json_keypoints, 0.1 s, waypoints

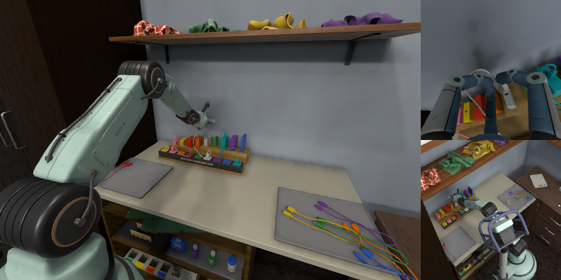R 829 62 205, 91 -1 -42, -36 -56 -75, 6, tips 0 -4 132, 17 9 133, -8 5 133. Base. Camera -144 -360 551, 85 35 -40, 38 -93 0
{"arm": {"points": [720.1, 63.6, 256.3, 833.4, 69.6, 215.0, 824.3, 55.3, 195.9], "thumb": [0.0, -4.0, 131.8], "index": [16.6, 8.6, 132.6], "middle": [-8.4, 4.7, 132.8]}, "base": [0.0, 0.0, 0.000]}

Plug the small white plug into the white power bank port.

{"arm": {"points": [725.3, 63.9, 254.6, 837.9, 68.4, 211.9, 830.9, 57.2, 196.9], "thumb": [0.0, -0.5, 129.3], "index": [8.6, 6.6, 128.6], "middle": [-0.9, 0.2, 127.3]}, "base": [0.0, -0.1, 0.000]}
